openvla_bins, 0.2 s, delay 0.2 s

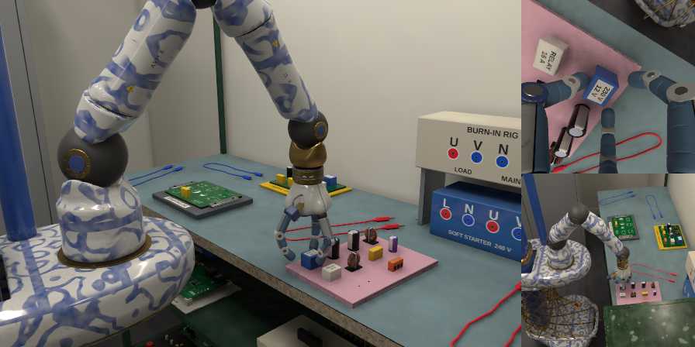R 95 157 924, 3 96 27, -60 -20 77, 51, tips 0 -33 147, 29 17 146, -29 17 146. Base. Camera 444, -3 -96 -27

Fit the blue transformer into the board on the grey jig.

128 128 128 128 128 128 75 128 127 128 126 127 128 130 127 128 128 128 128
